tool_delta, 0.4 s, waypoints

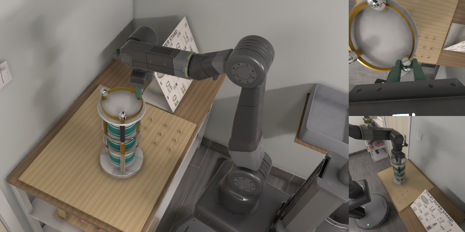R -20 916 869, 0 100 0, 19 0 98, 25. Base. Camera 2066, 9 76 64, 99 -11 0

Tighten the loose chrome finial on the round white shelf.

R500500500500500507512 B500500500
